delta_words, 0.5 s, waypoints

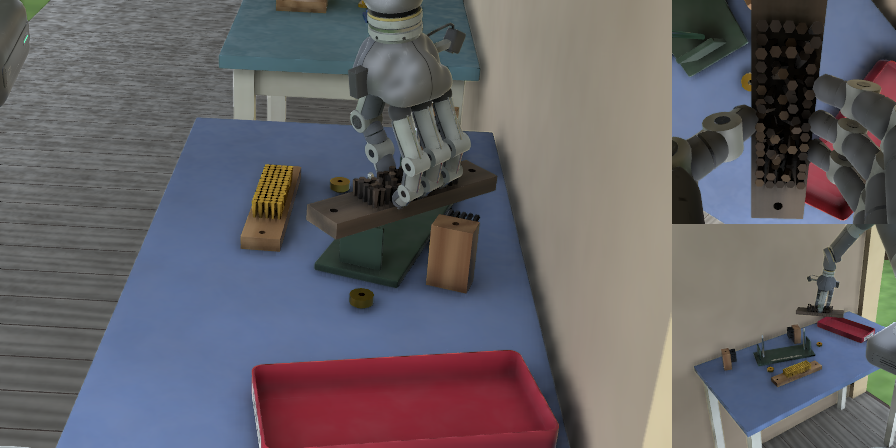R 100 516 1140, 12 99 9, 61 0 -79, 40, tips 0 -33 175, 30 31 178, 0 31 178, -30 30 178. Camera 729, 2 46 89, 100 -4 0

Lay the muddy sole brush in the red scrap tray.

R left 6 down 61 near 184 cw 26 tipright 1 close 15t500523493i500487497m500487497r500486497
